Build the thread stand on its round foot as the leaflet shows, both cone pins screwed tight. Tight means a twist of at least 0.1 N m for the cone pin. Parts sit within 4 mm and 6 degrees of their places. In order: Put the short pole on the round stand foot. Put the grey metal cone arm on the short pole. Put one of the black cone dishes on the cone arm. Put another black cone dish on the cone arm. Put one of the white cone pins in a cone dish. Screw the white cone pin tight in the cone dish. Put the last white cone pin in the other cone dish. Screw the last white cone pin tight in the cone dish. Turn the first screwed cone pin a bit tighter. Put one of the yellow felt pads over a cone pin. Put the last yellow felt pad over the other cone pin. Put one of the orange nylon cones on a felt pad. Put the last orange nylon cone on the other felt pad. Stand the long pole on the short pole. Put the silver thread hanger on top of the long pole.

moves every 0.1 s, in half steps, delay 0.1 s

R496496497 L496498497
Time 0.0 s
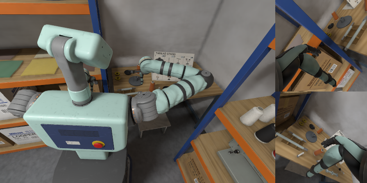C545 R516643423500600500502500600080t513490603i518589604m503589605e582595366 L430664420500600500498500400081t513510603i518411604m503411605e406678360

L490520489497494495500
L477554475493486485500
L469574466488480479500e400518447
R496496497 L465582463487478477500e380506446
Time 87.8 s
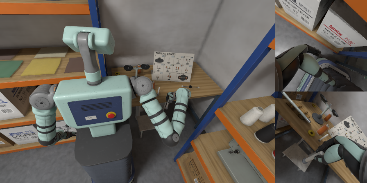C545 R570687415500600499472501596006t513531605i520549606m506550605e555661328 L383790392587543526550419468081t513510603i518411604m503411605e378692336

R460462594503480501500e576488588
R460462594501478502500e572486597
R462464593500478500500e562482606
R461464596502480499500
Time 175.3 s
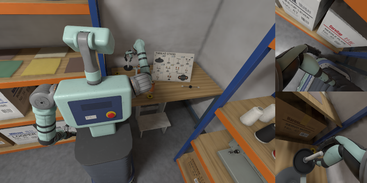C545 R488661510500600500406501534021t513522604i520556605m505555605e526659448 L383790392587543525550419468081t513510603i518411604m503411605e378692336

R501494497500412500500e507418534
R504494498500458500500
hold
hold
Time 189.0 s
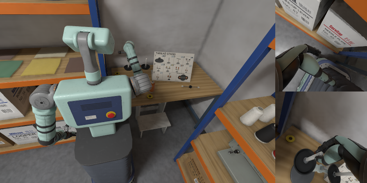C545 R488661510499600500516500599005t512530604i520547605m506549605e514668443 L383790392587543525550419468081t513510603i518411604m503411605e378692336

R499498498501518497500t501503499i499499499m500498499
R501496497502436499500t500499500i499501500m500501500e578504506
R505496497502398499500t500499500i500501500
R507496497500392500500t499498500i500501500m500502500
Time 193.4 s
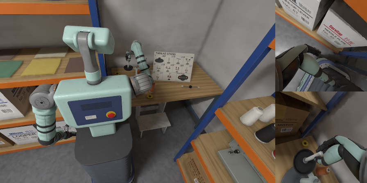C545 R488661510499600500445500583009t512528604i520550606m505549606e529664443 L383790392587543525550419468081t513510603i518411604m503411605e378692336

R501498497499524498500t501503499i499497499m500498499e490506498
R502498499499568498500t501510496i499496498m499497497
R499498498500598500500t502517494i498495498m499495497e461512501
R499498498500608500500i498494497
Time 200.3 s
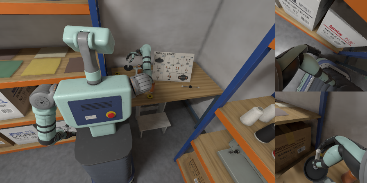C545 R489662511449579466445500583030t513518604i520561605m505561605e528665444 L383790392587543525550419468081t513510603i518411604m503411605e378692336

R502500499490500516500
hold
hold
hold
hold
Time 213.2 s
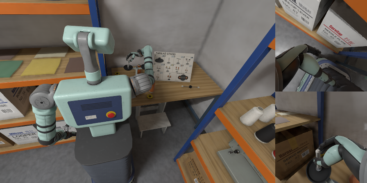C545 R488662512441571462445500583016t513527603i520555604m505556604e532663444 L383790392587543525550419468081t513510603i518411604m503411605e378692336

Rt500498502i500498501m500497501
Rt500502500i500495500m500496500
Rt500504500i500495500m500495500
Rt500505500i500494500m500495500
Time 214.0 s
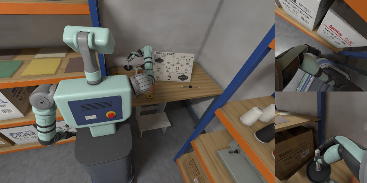C545 R488663511441571462445500583008t513528605i520548606m505549605e532663444 L383790392587543525550419468081t513510603i518411604m503411605e378692336

R501496497500502500500t504530484i497485493m499486492
R501496497500514500500t504529485
R502498495500528500500i497484493e500532476
R503498492500536500500
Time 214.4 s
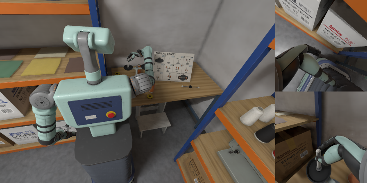C545 R488662512439572466451500587005t512531604i519548605m505549605e533664443 L383790392587543525550419468081t513510603i518411604m503411605e378692336

R504496494500536500500
R502498495500536500500
R502500495500536500500
R504500494498536501500t508527486i501483492m500483491e490528474
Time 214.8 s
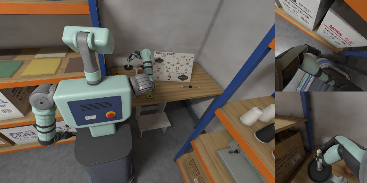C545 R488662511432572484477499597005t509532603i515548605m504550605e533672436 L383790392587543525550419468081t513510603i518411604m503411605e378692336

R504502494498536501500
R502502495500536500500
R502502495499536498500
R503500496497538499500
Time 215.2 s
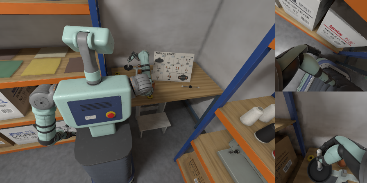C545 R488662511430572503504500600004t508533603i517548605m501550605e531677431 L383790392587543526550419468081t513510603i518411604m503411605e378692336

R503500496498538501500
R502502495500536500500
R502502495500536500500t511525488
R502502495500538500500
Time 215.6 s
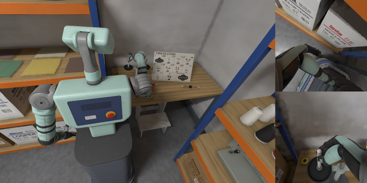C545 R488662510434572521530500595003t507534602i517548605m501551605e527681427 L383790392587543525550419468081t513510603i518411604m503411605e378692336

R500502496500536500500
R501502497498522501500
hold
Rt514524489m504482490
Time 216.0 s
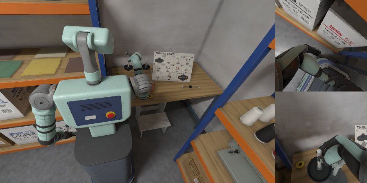C545 R488662510439572534548500587003t506534602i518548605m501551606e522683425 L383790392587543525549419468081t513510603i518411604m503411605e378692336

hold
Rt512520491i499484493
R504500500t505509497i500493498m502493497
R504498500t499500500i500501500m499500500
Rt500499500m499501500
R504498498t500498500i499501500m499502500
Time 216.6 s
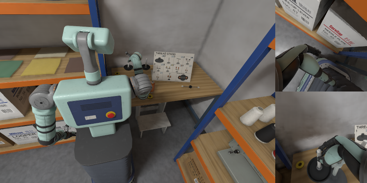C545 R488662510439572534549500587006t505533602i518550606m501552606e521683425 L383790392587543525550419468081t513510603i518411604m503411605e378692336

R502496499t500498500i499501500
R502492499t501495500i499504499m500505500
R501474497t504487502i500511499m502510500
R504450498t505494502i502503500m502501500
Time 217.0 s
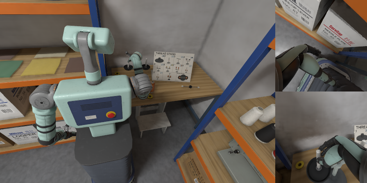C545 R489661510439572534549501587013t506528602i517553605m500556606e521683426 L383790392587543525550419468081t513510603i518411604m503411605e378692336

R519444502498496492500t505493502i502505500m503503500
R538454506496490482500m503501500
R552470507495484476500t502497500
R557484509494482472500i501501500
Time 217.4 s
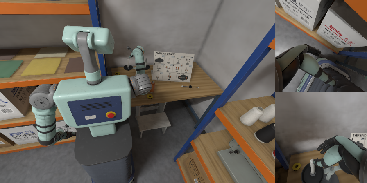C545 R494651511444578529544498590027t511520605i519560605m504560606e522677433 L383790392587543525550419468081t513510603i518411604m503411605e378692336

R557492509493482470500t501499500m501500499
R555494510492480468500
R553494510492480468500
R555494510493482470500
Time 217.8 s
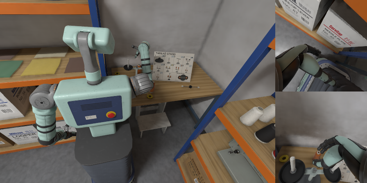C545 R507650513460590517529495595028t512519604i520560605m505560605e530670438 L383790392587543525550419468081t513510603i518411604m503411605e378692336

R554494508493482470500
R554496508492480468500e524470513
R553496509492480468500
R551496509493482470500
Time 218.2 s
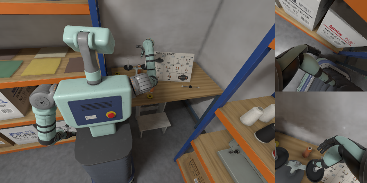C545 R520650515481598506514497599029t512519605i520560605m505560605e537663441 L383790392587543525550419468081t513510603i518411604m503411605e378692336

R547496507494484474500
R539496504496486478500
R523496502498492486500
hold
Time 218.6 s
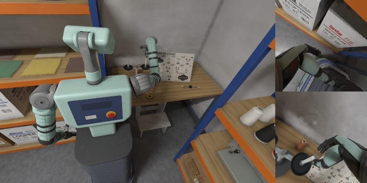C545 R530650517498600500502500600029t512519605i520560605m505560605e543658443 L383790392587543525550419468081t513510603i518411604m503411605e378692336

hold
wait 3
R499498498
hold
hold
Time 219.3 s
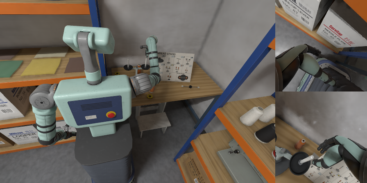C545 R530650517499600500502500600029t512519605i520560605m505560605e543657443 L383790392587543525550419468081t513510603i518411604m503411605e378692336

R498510496
R496524495501500497500
R496528497
R499530498
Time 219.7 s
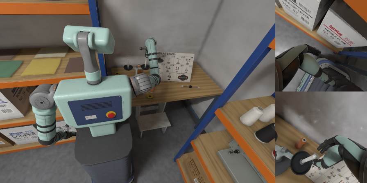C545 R530654517501600500502500600029t512519605i520560605m505560605e543659442 L383790392587543525550419468081t513510603i518411604m503411605e378692336

R501530497
R501526497
R499514498
hold
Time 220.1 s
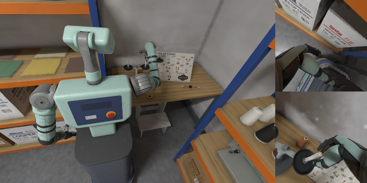C545 R530661517501600500502500600029t512519605i520560605m505560605e543663439 L383790392587543525550419468081t513510603i518411604m503411605e378692336

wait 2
R500496500
R501494502499500503500t500503500i500497500m500498500
R501494502i500499500m500499500
R500496500500498500500t501508498i499496499m500497499
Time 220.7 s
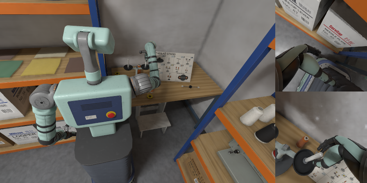C545 R530661517500600500502500600028t512519605i520559605m505560605e543663439 L383790392587543525550419468081t513510603i518411604m503411605e378692336

Rt500501500i500499500m500499500
Rt500504499i500497500m500498500
Rt500499501i500499501m500500501
Rt500502500i500496500m500496500
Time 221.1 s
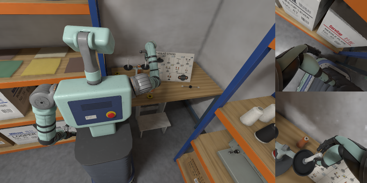C545 R530661518500600500501500600020t513524604i520556605m505557605e543662439 L383790392587543525550419468081t513510603i518411604m503411605e378692336

Rt500502501i500495500
Rt500504500i500494500m500495500
Rt500504500i500495500m500496500
Rt500505500i500494500m500496501
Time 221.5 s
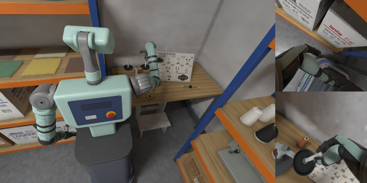C545 R530661518500600500501500600013t513527605i520551606m505553605e543662439 L383790392587543525550419468081t513510603i518411604m503411605e378692336

Rt500504500i500494500m500496500
Rt500499500i500498500m500495500
R501496497500508500500i500500499m500495500
R501498497500546500500t500505499i499496499m500499500e475508507
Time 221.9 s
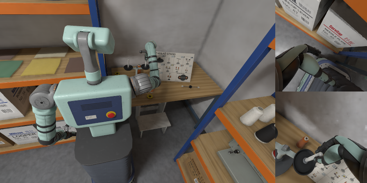C545 R530661518500600500502500600008t513527605i520547606m505548606e543662439 L383790392587543525550419468081t513510603i518411604m503411605e378692336

R499498498500586500500t501512497i499494498m500499498
R497496499500604500500t502517495i498491497m500496497
R497496499499608498500t503517494i498491496m500493496
R496496497499610498500i498491497
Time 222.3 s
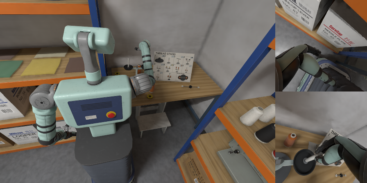C545 R530661518498600500561501579005t511530604i520546606m505549605e533664443 L383790392587543525550419468081t513510603i518411604m503411605e378692336

R498494496499594498500t503512497i498493498m500494498e388476530
R498496496501516497500t501504499i499498499m500498499e456498505
R498496496501436497500t500499500i500501500m499500500
R503496496501400497500t501499500i500502500m499501500
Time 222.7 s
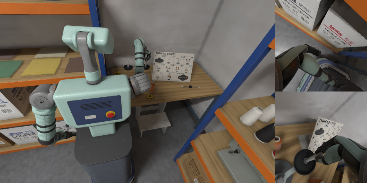C545 R529661518499600500584501554005t510529605i520546606m506549605e514662448 L383790392587543525549419468081t513510603i518411604m503411605e378692336

R505498496500392500500t500498500i500502500m500502500e603514470
R504498498500392500500t500498500i500502500m500503500
R500498500501398502500t500495500i500507500m500506500
R499496498501436502500t501495500i499509500
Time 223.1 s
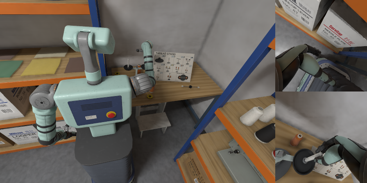C545 R530661518501600499520500598011t511526605i521549606m505552605e534665441 L383790392587543526550419468081t513510603i518411604m503411605e378692336

R501494497501478502500i499507500
R499496498501496502500
Rt501506500i500495500m500496500
Rt501508500i500493500m500494500
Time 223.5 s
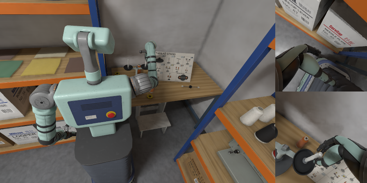C545 R530661518500600500501500600021t512522605i520556606m505556606e539664440 L383790392587543525550419468081t513510603i518411604m503411605e378692336

R501496497i500493500
Rt500507499i500492499m500494499
Rt500503499i500492499m500494499
Rt500501499i500498499m500495500
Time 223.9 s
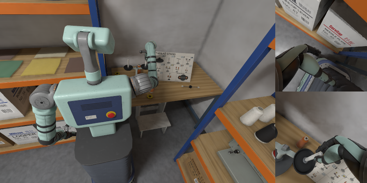C545 R530661518500600500501500600007t513529605i520549606m505549605e539664440 L383790392587543525550419468081t513510603i518411604m503411605e378692336

Rt501506498i499497498m500500499
Rt501513496i499495498m500499498
Rt502518494i498492497m500496497
Ri498491497m500494497
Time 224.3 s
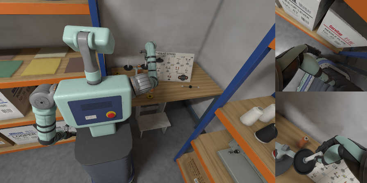C545 R530661518500600500501500600005t513530604i521548606m505548605e539664440 L383790392587543525550419468081t513510603i518411604m503411605e378692336

R499496498500508500500
R499496498500546500500i498490496
R499498498498586501500
R499498498500604500500i497491497
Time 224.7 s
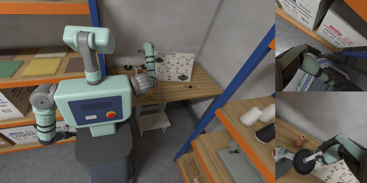C545 R530661518499600500525500597004t512531604i521547605m506548605e537665440 L383790392587543525550419468081t513510603i518411604m503411605e378692336

R499496498499608498500
R498496496499610498500
R498496496499602498500t506515494i498493497m499492496
R498494496501564497500
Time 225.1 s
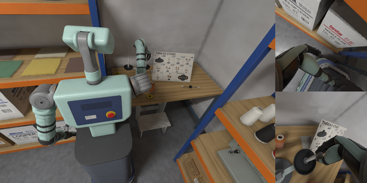C545 R530661518498600500587502549004t508531604i520546605m506549605e517663447 L383790392587543525550419468081t513510603i518411604m503411605e378692336

Rt509515495m499491496
R501496497499504498500
hold
Rt511515495
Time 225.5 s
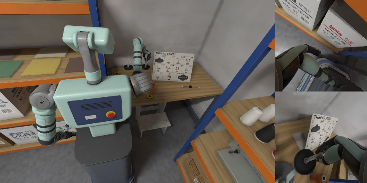C545 R530661518500600500595500532003t508531604i520545605m505549605e510659449 L383790392587543525550419468081t513510603i518411604m503411605e378692336

R501496497
hold
R501496497500484500500t507510497i499496499m500495498
R504496498500442500500t501502500i500499500m500499500
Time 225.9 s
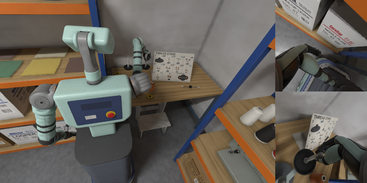C545 R529661518500600500594500534003t509531604i520545605m505549605e509659449 L383790392587543525550419468081t513510603i518411604m503411605e378692336

R504496498501406502500t499499500i500500499m500501500
R503498496501394502500t499499500i499501500m500502500e599526471
R503498496501392502500t499499499i499501499m500503499
R501496497501390502500t499498500i500502500m500503500
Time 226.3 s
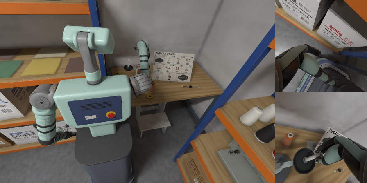C545 R530661518500600499552500586008t509529605i520548606m505551605e525665444 L383790392587543525550419468081t513510603i518411604m503411605e378692336

R499494498501408502500t501493499i500508499m500506500
R501494497501450502500t503494500i500509500
Ri500506500m500502500
R499496498501498502500t502499500
